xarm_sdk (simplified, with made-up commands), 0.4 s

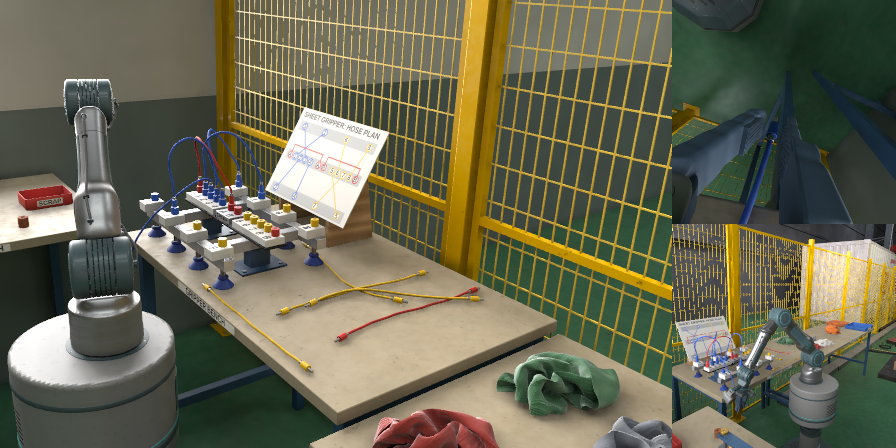R 153 525 761, 21 10 -97, -29 96 4, 24. Base. Camera -146 -1365 1599, 44 83 -34, 89 -46 4
arm.set_servo_cartesian([153.1, 525.4, 761.5, 177.9, 13.2, -163.9])
arm.set_gripper_position(224)
base.move(0.0, 0.0, 0.0)

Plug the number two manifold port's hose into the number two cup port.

arm.set_servo_cartesian([155.7, 525.1, 757.0, 177.2, 13.9, -164.1])
base.move(0.2, 0.0, 0.0)
